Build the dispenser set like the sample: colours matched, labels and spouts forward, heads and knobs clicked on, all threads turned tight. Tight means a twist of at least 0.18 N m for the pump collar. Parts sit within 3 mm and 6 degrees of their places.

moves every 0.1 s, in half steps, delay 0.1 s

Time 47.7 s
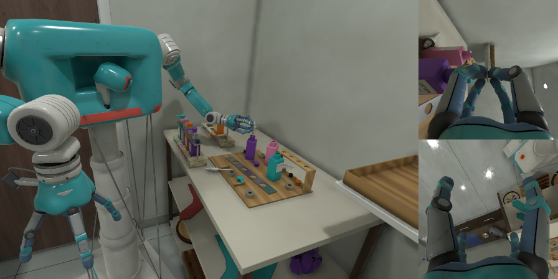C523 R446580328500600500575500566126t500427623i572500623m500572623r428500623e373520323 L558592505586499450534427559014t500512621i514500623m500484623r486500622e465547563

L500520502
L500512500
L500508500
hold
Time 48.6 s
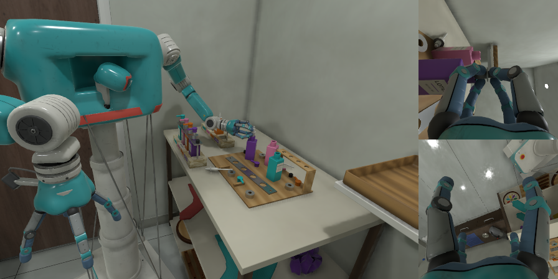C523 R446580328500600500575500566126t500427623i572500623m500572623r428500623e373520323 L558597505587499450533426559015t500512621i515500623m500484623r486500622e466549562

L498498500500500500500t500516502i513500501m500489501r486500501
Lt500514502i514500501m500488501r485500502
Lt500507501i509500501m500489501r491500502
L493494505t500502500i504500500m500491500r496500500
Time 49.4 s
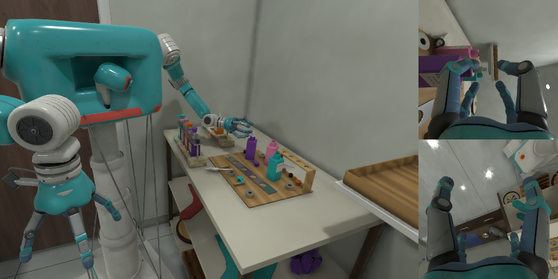C523 R446580328500600500575500566126t500427623i572500623m500572623r428500623e374520323 L553592508587504450536426557045t500528623i528500623m500469623r472500623e461543566

L495448503522500537500e435476511
L503456494519502530500e414548468
L499476496511504518500m500501500e404612415
L494492501508502514500e434602415
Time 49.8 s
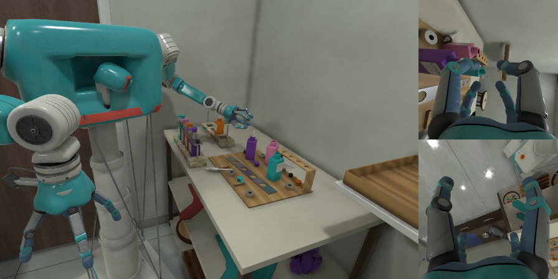C523 R446580328500600500575500566126t500427623i572500623m500572623r428500623e374520323 L553585508583528453552429548043t500528623i527500623m500472623r472500623e443552559

L494496499508502514500
L502498500509500516500
L504494501509498516500e511510494
L502492498508498514500
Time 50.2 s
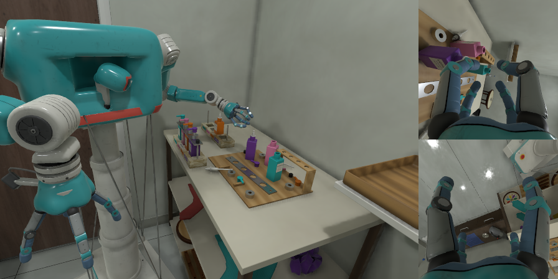C523 R446580328500600500575500566126t500427623i572500623m500572623r428500623e374520323 L553584508579540454560433544042t500528623i527500623m500472623r472500623e441559552

L502492498508500514500
L505492497512500523500
L511492494521500538500
L514492492529500550500
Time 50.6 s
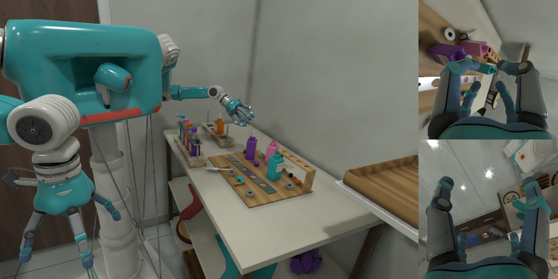C523 R446580328500600500575500566126t500427623i572500623m500572623r428500623e373520323 L554583507570559459572441537042t500528623i527500623m500472623r472500623e450560554

L516496493534500557500
L516500491534500559500
L516504491534500559500
L516510491534500559500
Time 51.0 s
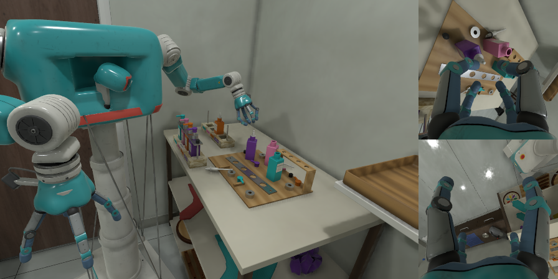C523 R446580328500600500575500566126t500427623i572500623m500572623r428500623e373520323 L557584505537590479592469525042t500528623i527500623m500472623r472500623e480550558

L516516489532500557500
L516516491528500548500
L513514494519500532500
L507510497511500516500
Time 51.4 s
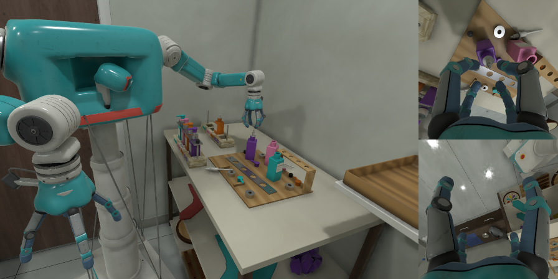C523 R446580328500600500575500566126t500427623i572500623m500572623r428500623e373520323 L560588504503600498597497522042t500528623i527500623m500472623r472500623e503542551

L502504498505500507500
hold
hold
hold
L498506502
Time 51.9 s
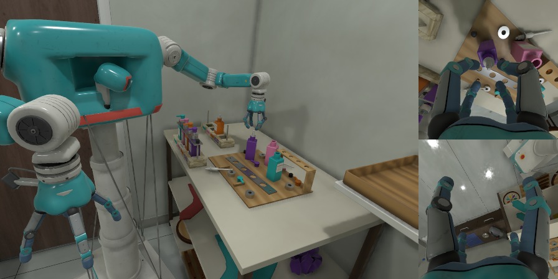C523 R446580328500600500575500566126t500427623i572500623m500572623r428500623e373520323 L561589504500600501597500522042t500528623i527500623m500472623r472500623e505542550

L498518502
L500532500
L502542500
L502544500
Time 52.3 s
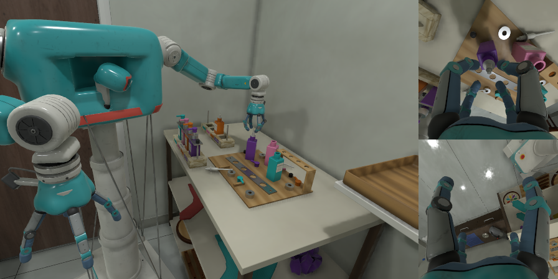C523 R446580328500600500575500566126t500427623i572500623m500572623r428500623e374520323 L561595504500600501597500522042t500528623i527500623m500472623r472500623e504544549

L500542500
L498530500
L498516502
hold
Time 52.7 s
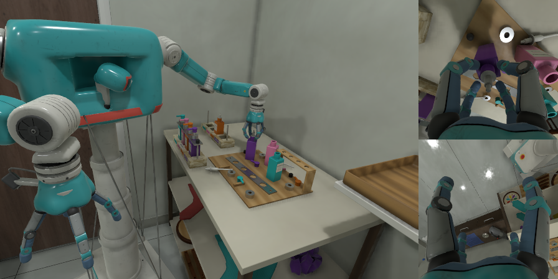C523 R446580328500600500575500566126t500427623i572500623m500572623r428500623e374520323 L561603504500600501597500522042t500528623i527500623m500472623r472500623e503547548

L500500502
L500498500
hold
hold
hold
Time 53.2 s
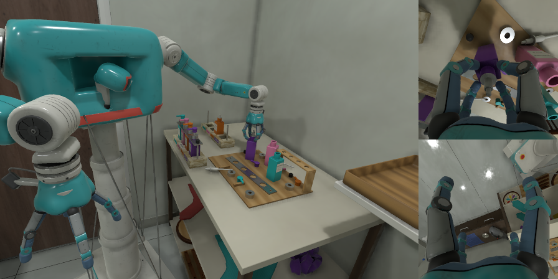C523 R446580328500600500575500566126t500427623i572500623m500572623r428500623e374520323 L561603504500600501597500522042t500528623i527500623m500472623r472500623e503547548

hold
L500496502
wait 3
Lt500495500i494500500m500505500r505500500
hold
Lt500495500r505500500
Lt500495500i494500500m500505500r505500500
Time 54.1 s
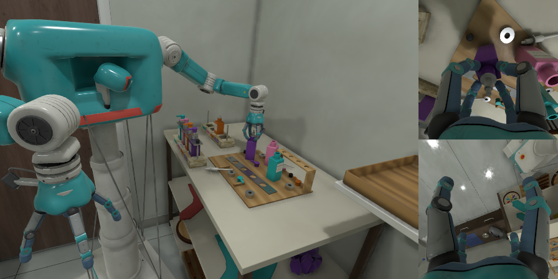C523 R446580328500600500575500566126t500427623i572500623m500572623r428500623e374520323 L561603504500600501597500522035t500524623i523500624m500476623r476500623e503547548

Lt500495500i494500500m500505500r505500500
Lt500495500i494500500r505500500
Lt500495500i494500500m500505500r505500500
Lt500495500i498500499m500505500r505500500
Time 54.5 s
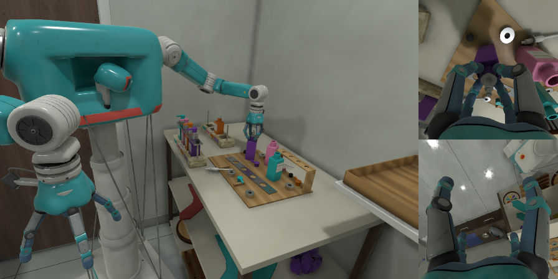C523 R446580328500600500575500566126t500427623i572500623m500572623r428500623e374520323 L561603504500600501597500522025t500518623i518500624m500480623r480500623e503547548

Lt500499500i497500499m500501500r502500500
Lt500493497i487500494m500511495r512500495
Lt500487492i478500487m500520488r521500488
Li479500489m500519490r520500489
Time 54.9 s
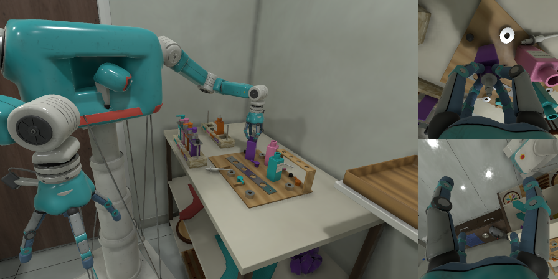C523 R446580328500600500575500566126t500427623i572500623m500572623r428500623e374520323 L561603504500600501597500522022t500517623i517500624m500481623r482500624e503547548

L498490500i481500489
L498478502t500489494
L494454509500494500500i481500490
L486424520500488500500
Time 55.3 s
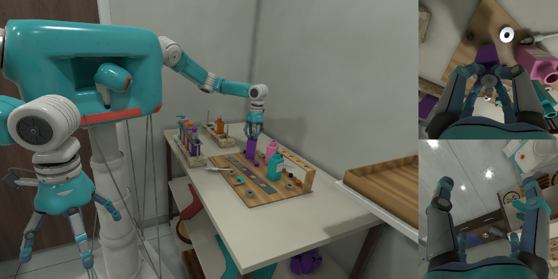C523 R446580328500600500575500566126t500427623i572500623m500572623r428500623e374520323 L560600504500600501597500523020t500516622i516500623m500482623r482500623e503545549

L480402531500482500500t500488493i479500488m500520489r521500487e489452537
L475392538500476500500t500486492i477500486m500522487r524500485e487426547
L470392543500472502500t500484491i475500484m500524485r526500484e481418547
L467398547500472502500e471420546
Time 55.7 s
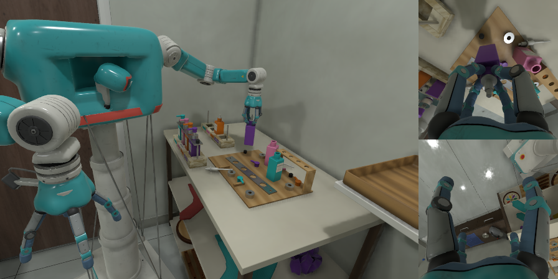C523 R446580328500600500575500566126t500427623i572500623m500572623r428500623e374520323 L556579511501600500593499538020t500516622i516500623m500482622r483500623e500531559

L458422562500472500500m500524486r525500485e452452542
L446452582500470500500
L438478596500470502500
L433494602500472502500
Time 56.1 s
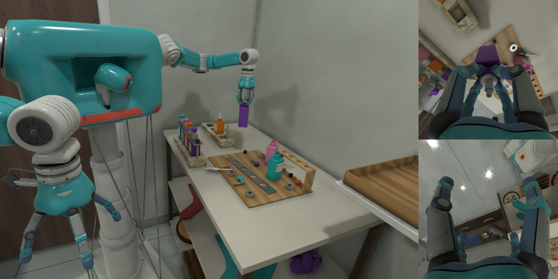C523 R446580328500600500575500566126t500427623i572500623m500572623r428500623e374520323 L546565526500600500582500558019t500516622i516500623m500483622r483500623e485526568

L435506600500472500500
L438514594502472500500
L450514576502478500500
L468512551500486500500e449518499
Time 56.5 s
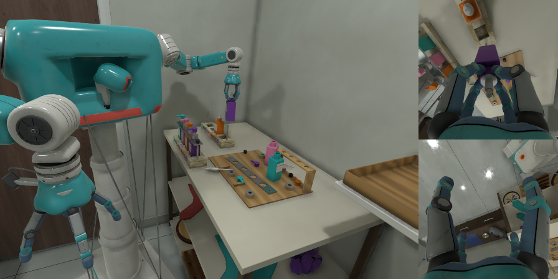C523 R446580328500600500575500566126t500427623i572500623m500572623r428500623e374520323 L532567547500600500568500574019t500516622i516500623m500483622r483500623e464529572

L485506526500492500500e476518496
L494502509
hold
hold
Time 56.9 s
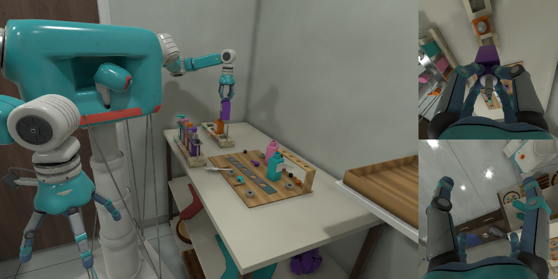C523 R446580328500600500575500566126t500427623i572500623m500572623r428500623e374520323 L529568552500600500564500577019t500516622i516500623m500483622r483500623e461531571

hold
L500510500500498500500
L500528498500496500500
L500554498500492500500
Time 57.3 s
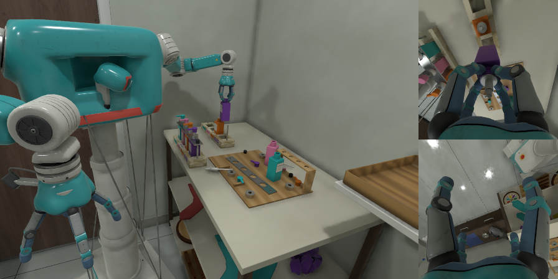C523 R446580328500600500575500566126t500427623i572500623m500572623r428500623e374520323 L529571552500600500563500578019t500516622i516500623m500483622r483500623e460532571

L500576500500492500500
L500582500
L500578500500498500500
L500558500
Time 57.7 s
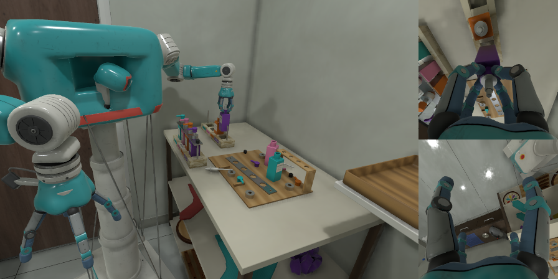C523 R446580328500600500575500566126t500427623i572500623m500572623r428500623e374520323 L529589552500600500560500580019t500516622i516500623m500483622r483500623e458540568

L498536500
L498516500t500487493i478500487m500520489r522500487
Lt500490495i482500491m500516492r518500491
hold
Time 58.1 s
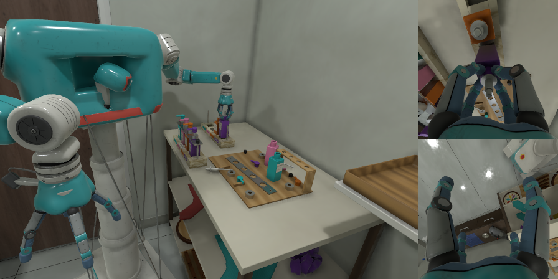C523 R446580328500600500575500566126t500427623i572500623m500572623r428500623e374520323 L529595552500600500560500580020t500516622i516500623m500483622r483500623e458542567

Lr518500490
Li481500490
L500498502500498500500
L499500504
L500502502498498500500
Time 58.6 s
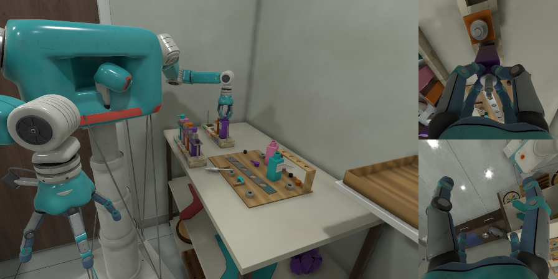C523 R446580328500600500575500566126t500427623i572500623m500572623r428500623e374520323 L529595552500600500559500581020t500516622i516500623m500482622r483500623e458542567

L500504500
L500506500
L500508502
L500498500t500488494i480500489m500518491r519500490
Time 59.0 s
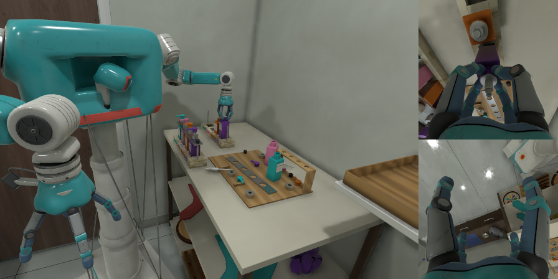C523 R446580328500600500575500566126t500427623i572500623m500572623r428500623e374520323 L529596552500600500559500581020t500516622i516500623m500482622r483500622e458542566

Lt500486493i477500487m500520489r521500488
L500498500
hold
hold
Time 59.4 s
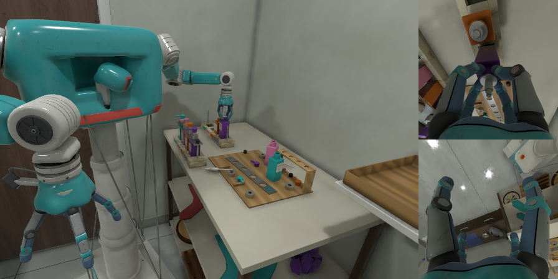C523 R446580328500600500575500566126t500427623i572500623m500572623r428500623e374520323 L529596552500600499559500581020t500516622i516500623m500483622r483500622e458542567

hold
Lt500487493i479500488m500519490
Lt500489494i481500490m500516492r518500491
L500494500
L500492502
L500490502
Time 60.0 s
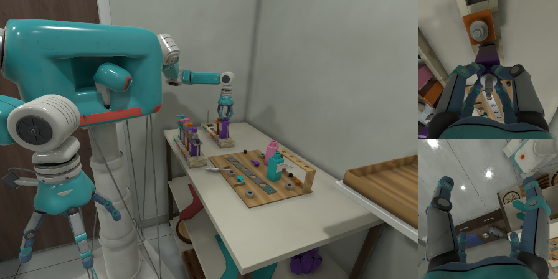C523 R446580328500600500575500566126t500427623i572500623m500572623r428500623e374520323 L529595552500600499559500581020t500516622i516500623m500482622r483500623e458542567

L498490500
hold
L500496500
Lt500488494i480500489m501518491r519500490
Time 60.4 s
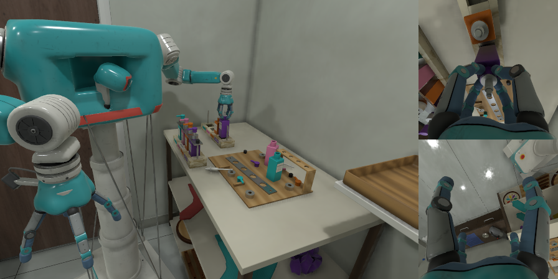C523 R446580328500600500575500566126t500427623i572500623m500572623r428500623e374520323 L529594552500600500559500581020t500516622i516500623m500482622r483500623e458542567

Lt500486493i478500487m501520489r522500488
Lt500485491i475500485m501522487r524500486
Lt500484491i474500484m501523486r525500485
L500498502500496500500
L497500504500494500500
L497504504500494500500
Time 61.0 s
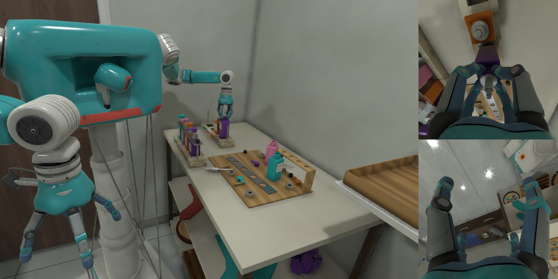C523 R446580328500600500575500566126t500427623i572500623m500572623r428500623e374520323 L529594553500600500557500582019t500516622i516500623m500483622r483500623e457542567

L500506502
L500506500
L500508500
L498508502
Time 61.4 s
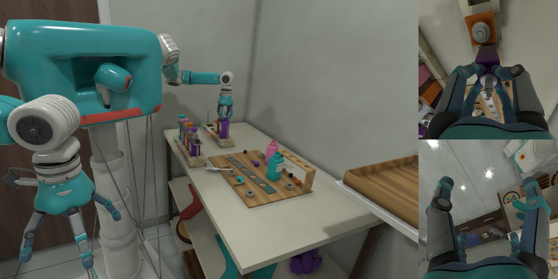C523 R446580328500600500575500566126t500427623i572500623m500572623r428500623e374520323 L529596553500600500555500583019t500516622i516500623m500483622r483500623e457543566

L498508502
L500508500
L500510500
L500510502
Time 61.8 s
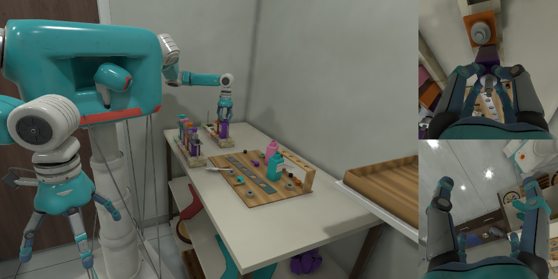C523 R446580328500600500575500566126t500427623i572500623m500572623r428500623e374520323 L528599553500600500556500583019t500516622i516500623m500483622r483500623e457544566

L500508502
L500508500
L500508500
L500508500
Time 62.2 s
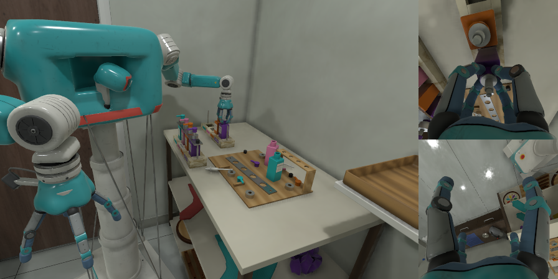C523 R446580328500600500575500566126t500427623i572500623m500572623r428500623e374520323 L528601553500600500556500583019t500516622i516500623m500483622r483500623e457545565

L498508500t500485492i476500486m501521488r523500486
L498506500t500489494i482500490m501516492r518500490
Lm501516492
L500498502t500487493i479500488m501518490r520500489
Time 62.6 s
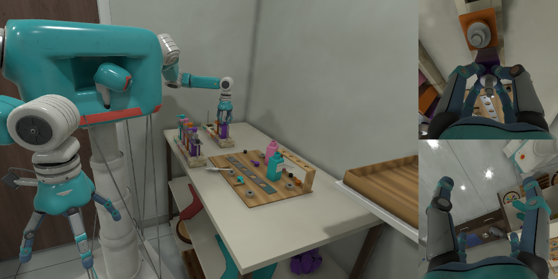C523 R446580328500600500575500566126t500427623i572500623m500572623r428500623e374520323 L528602553500600500556500583020t500516622i516500623m500483622r483500623e457545565

hold
Lm501518490
Lm501519490
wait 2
Lt500493496i488500494m500511495r512500494
L500498502500502500500t500499500i499500500m500501500r501500500
Lt500501500i501500500m500499500r499500500
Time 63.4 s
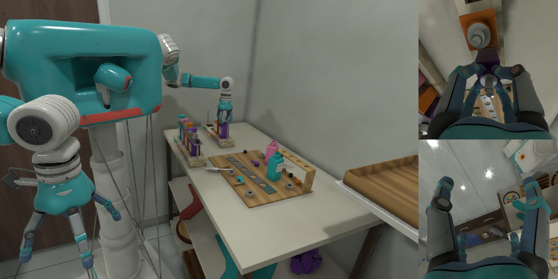C523 R446580328500600500575500566126t500427623i572500623m500572623r428500623e374520323 L528602553500600500556500583020t500516622i516500623m500482622r482500623e457545565

Lt500503500i502500500m500498500r498500500
Lt500504500i503500500m500497500r497500500
L500496500t500507500i509500500m500493500r493500500
L498484500t500513500i515500499m500486500r487500500
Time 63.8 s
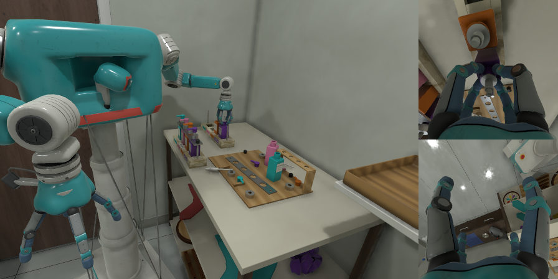C523 R446580328500600500575500566126t500427623i572500623m500572623r428500623e374520323 L528602553500600500556500583027t500520623i519500624m500479623r479500623e457545565

L498466500t500511500i513500499m500489500r489500500
L498434498i508500500m500493500
L499412496502504500500r497500500
L497426481502518500500
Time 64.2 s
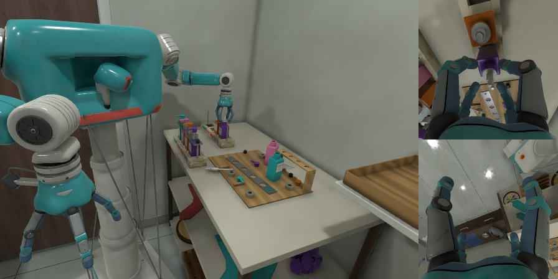C523 R446580328500600500575500566126t500427623i572500623m500572623r428500623e374520323 L528592553500600500556500583050t500531623i532500623m500468623r468500623e458539568

L496456465500532500500
L498492445500546500500
L498520431500558500500
L506534424500564500500
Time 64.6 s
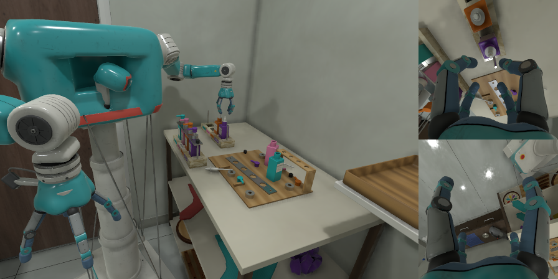C523 R446580328500600500575500566126t500427623i572500623m500572623r428500623e374520323 L528586543500600501577500563050t500532623i532500623m500468623r468500623e461537569

L514536421500566500500
L524536425500566500500
L531534430498566500500
L531530430498564502500
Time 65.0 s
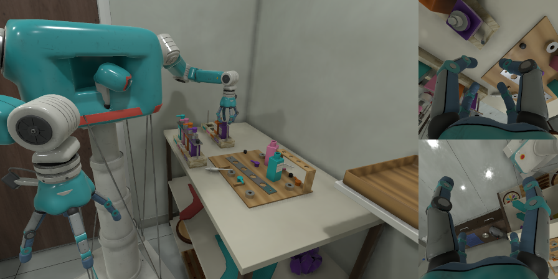C523 R446580328500600500575500566126t500427623i572500623m500572623r428500623e373520323 L532594526500600501598500518050t500532623i532500623m500468623r468500623e474538567

L529528428500562500500e570514474
L524528425500564500500
L519526420500566500500
L517524420498564500500
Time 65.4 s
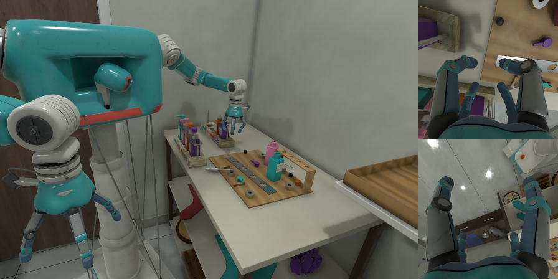C523 R446580328500600500575500566126t500427623i572500623m500572623r428500623e373520323 L538601510499600501595501469050t500532623i532500623m500468623r468500623e490541560

L514524421498564500500
L503522425500564500500
L491520429500564500500e542516461
L467520437498564500500
